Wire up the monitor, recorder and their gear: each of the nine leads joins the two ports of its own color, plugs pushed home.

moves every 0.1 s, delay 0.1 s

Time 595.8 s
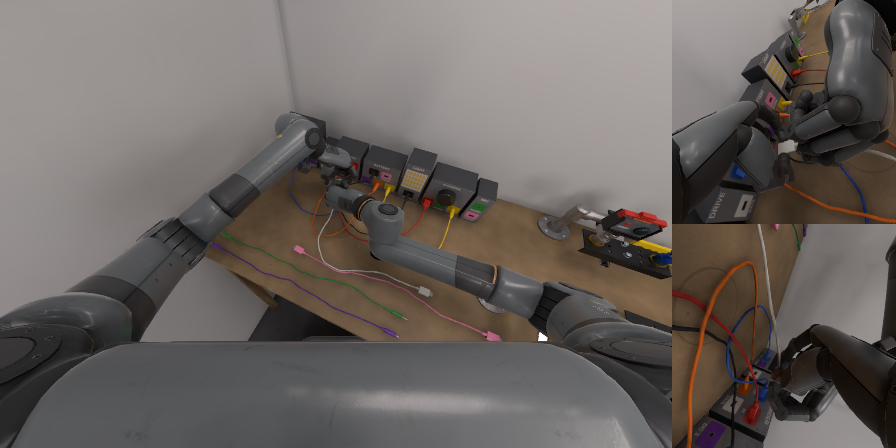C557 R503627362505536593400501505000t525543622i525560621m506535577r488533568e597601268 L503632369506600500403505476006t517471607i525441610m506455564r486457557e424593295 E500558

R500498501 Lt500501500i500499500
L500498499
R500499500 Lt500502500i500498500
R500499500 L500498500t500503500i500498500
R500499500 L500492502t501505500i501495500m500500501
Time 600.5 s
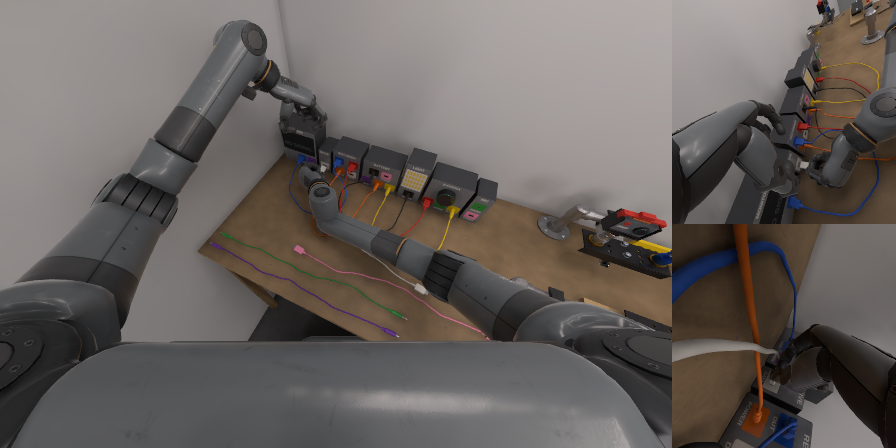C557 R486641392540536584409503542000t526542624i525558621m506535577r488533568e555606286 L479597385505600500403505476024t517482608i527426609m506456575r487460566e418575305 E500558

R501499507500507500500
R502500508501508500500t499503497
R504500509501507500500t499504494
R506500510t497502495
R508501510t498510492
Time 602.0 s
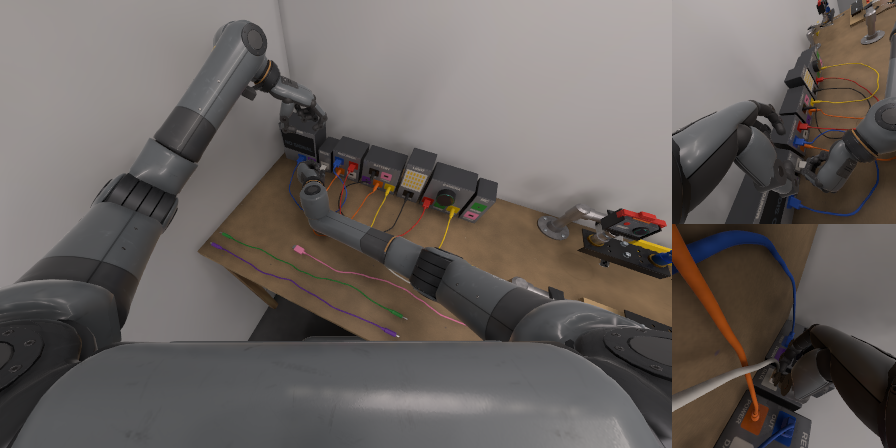C557 R486641393549535580415502552000t521539620i524553618m506535577r488533568e549605287 L479597385506600500403505476024t517482608i526426609m506456575r487460566e418575305 E500558

R502501502 L500500500
hold
R502501502
R502502503
R501504505
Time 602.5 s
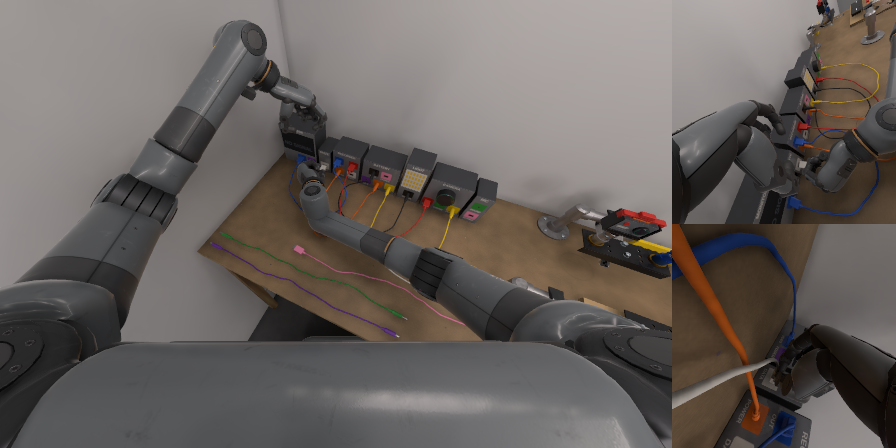C557 R486641393549535579415502552000t520539620i524553618m506535577r488533568e549605287 L479597384505600500403505476024t517482608i526426609m506456575r487460566e418575305 E500558

hold
hold
R503502504t509515493 L501501502
Rt512515493
Rt513514493
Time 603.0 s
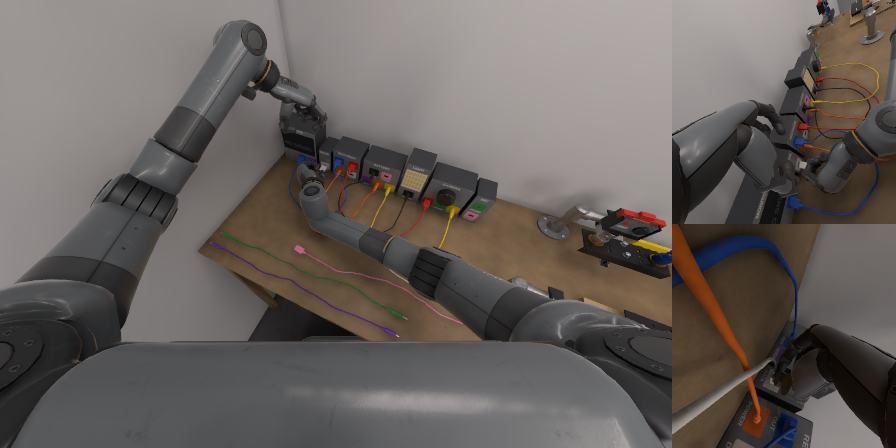C557 R485642394549535579415503552000t523539620i524553618m506535577r488533568e548605287 L479597385505600500403505476024t517482608i526426609m506456575r487460566e418575305 E500558

hold
Rt499512494
Rt494511495
hold
R499500501497498502500
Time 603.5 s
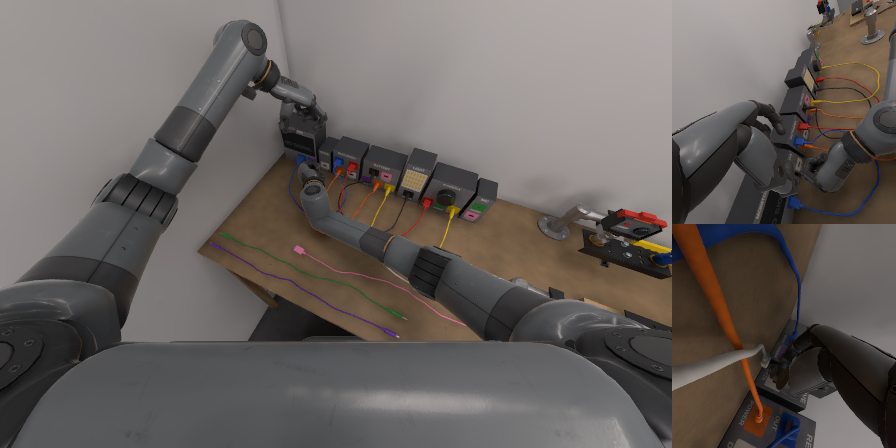C557 R486642394550535579415503552000t531544618i524552618m506535577r488533568e548605287 L479597384505600500403505476024t517482608i526426609m506456575r487460566e418575304 E500558

R498501502492495505500
R498502502488493508500
R497502503485491510500
R497500502488492509500
R498499501494496505500
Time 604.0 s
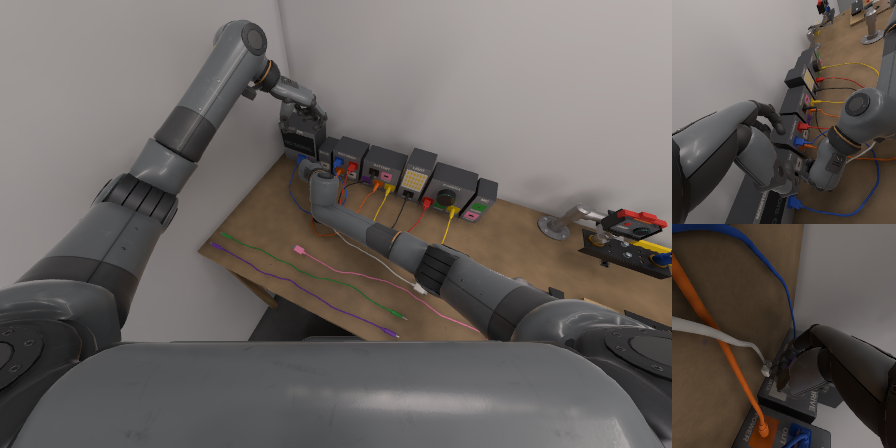C557 R484643396535555576409500541000t531544618i524552618m506535577r488533568e551604288 L479597384505600500403505476024t517482608i526426609m506456575r487460566e418575304 E500558

hold
hold
R500500500500500500500
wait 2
R501500502
R501500504
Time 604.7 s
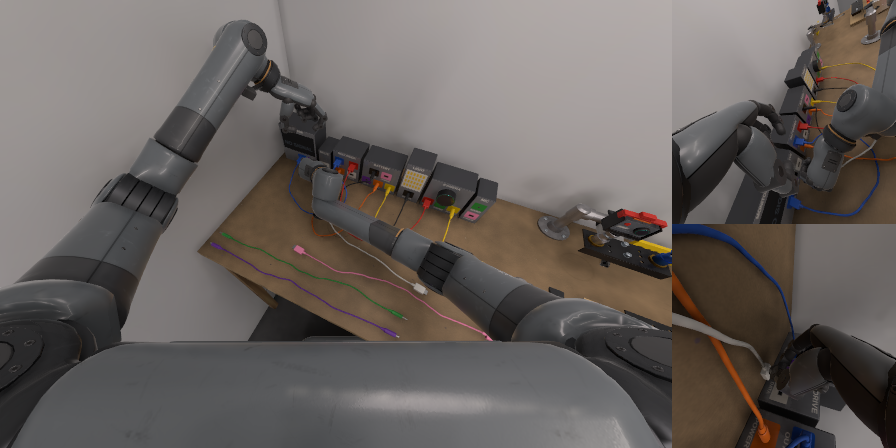C557 R484644396531559574408499540000t531544618i524552618m506535577r488533568e553604289 L479597384505600500403505476024t517482608i526426609m506456575r487460566e418575304 E500558

R500501504
R500503502
R500504500
R500500500
hold
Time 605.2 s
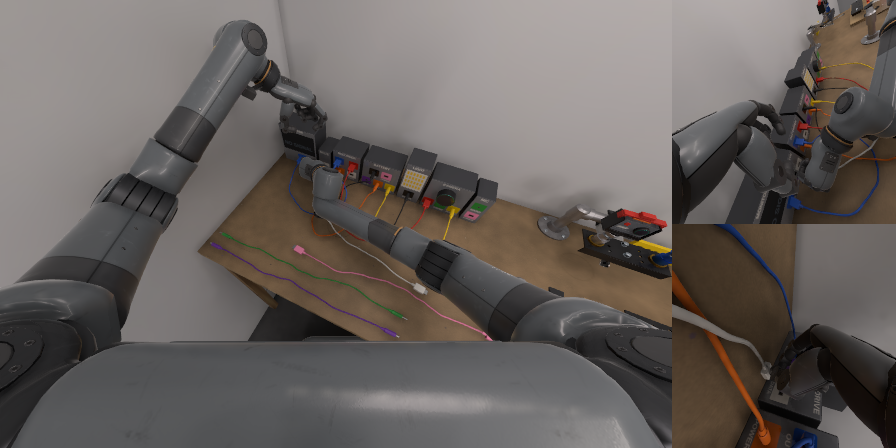C557 R484644397531559575408499540000t530544618i524553618m506535577r488533568e552603290 L479597385505600500403505476024t517482608i526426609m506456575r487460566e418575305 E500558

R500500500
hold
hold
hold
hold
R500502499
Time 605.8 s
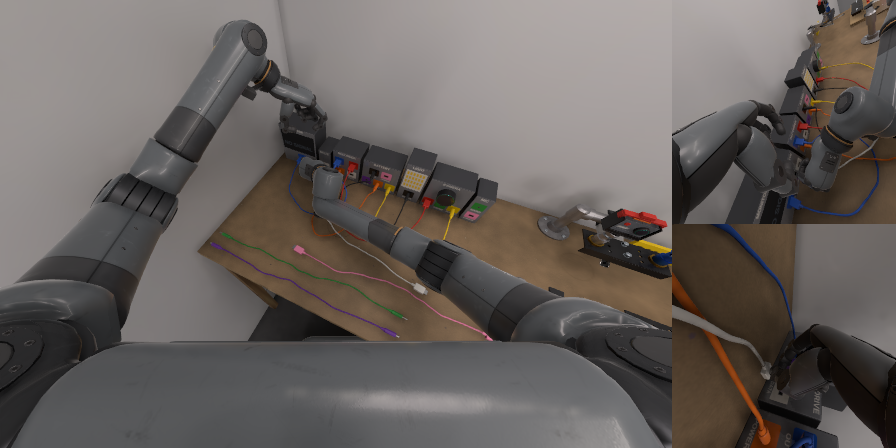C557 R484644397531559574408499540000t530544618i524553618m506535577r488533568e552603289 L479597384505600500403505476024t517482608i526426609m506456575r487460566e418575304 E500558

R500503496
R498503489
R497503483
R496502479
R496500477
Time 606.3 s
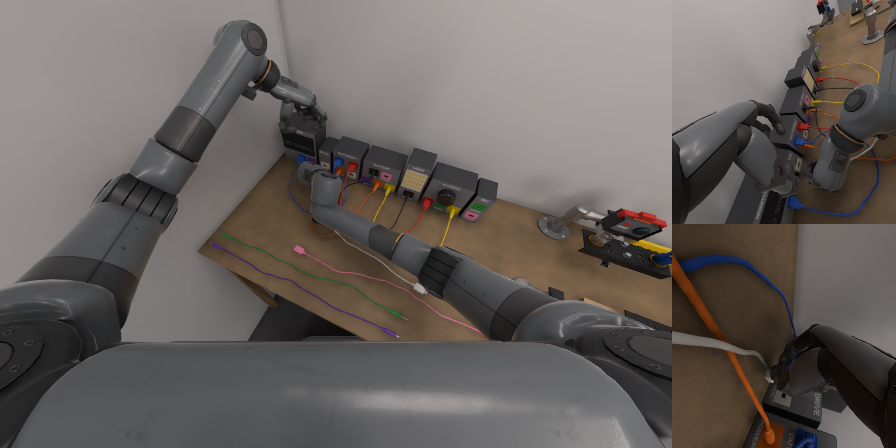C557 R483645392532559574408499540000t530544618i524553618m506535577r488533568e553605287 L479597384505600500403505476024t517482608i526426609m506456575r487460566e418575304 E500558

R495500476
R495500476
R495499476
R495497477e510503495
R496490482e513497503
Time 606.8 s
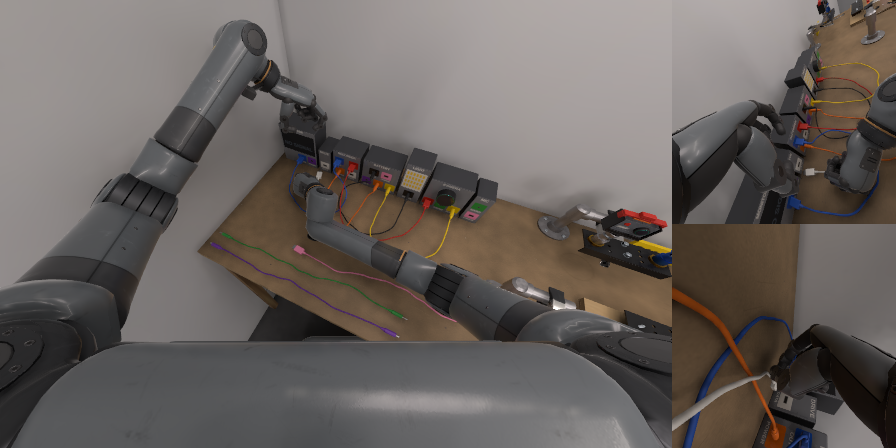C557 R480645379531559575408499540000t530544618i524553618m506535577r488533568e556610280 L479597384506600500403505476024t517482608i527426609m506456575r487460566e418575304 E500558

R499483488e511496505
R499482492
R498485494
R499491497
R500496499
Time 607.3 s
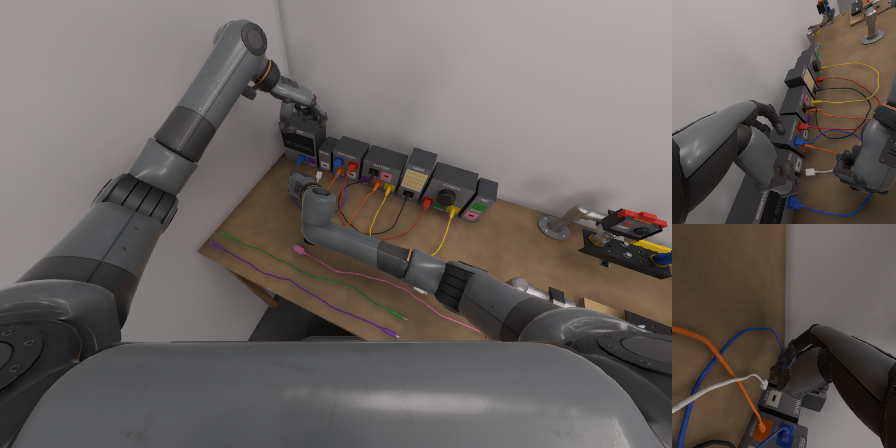C557 R479637373531559575408499539000t530544618i524553618m506535577r488533568e561609281 L479597384505600500403505476024t517482608i526426609m506456575r487460566e418575304 E500558

hold
hold
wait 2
Rt495480506i501512505
Ri501515505
Rt495482505i501515505
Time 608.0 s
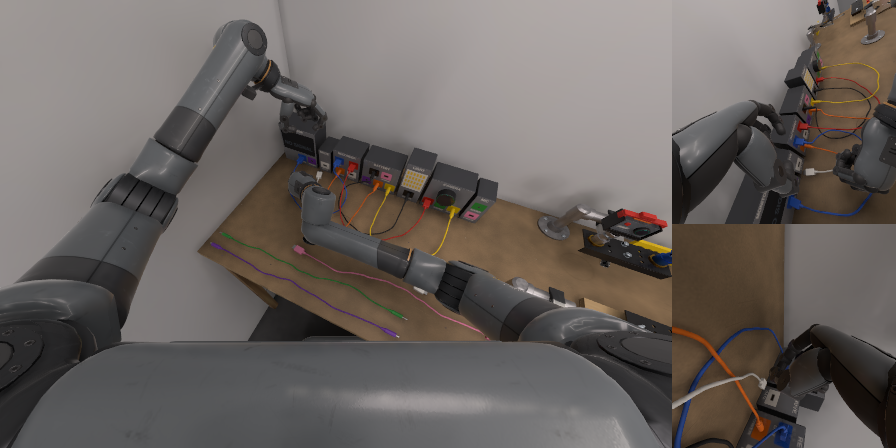C557 R479636373532559575408499540000t528537621i525557621m506535577r488533568e561609281 L479597384505600500403505476024t517482608i526426609m506456575r487460566e418575304 E500558

Ri501511503
hold
hold
Ri500501500
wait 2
R506498497500499500500 L500503500t500494500i499506500
